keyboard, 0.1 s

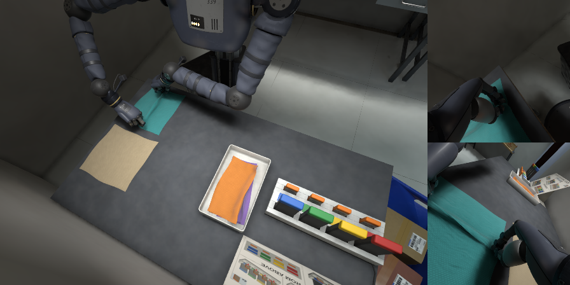R -401 873 595, 1 100 0, 86 -1 -50, 0, tips 14 44 121, 23 46 124, 6 57 122, -10 43 56, -22 42 51. L -297 873 776, 0 100 0, 86 0 -50, 0, tips 14 -43 122, 23 -56 126, 7 -56 124, -10 -43 56, -22 -42 51. Base. Camera 891, -5 88 48, 100 6 0

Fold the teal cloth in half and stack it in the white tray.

R> r3 L> r2 thumb 1 -1 -1 middle -1 1 -1
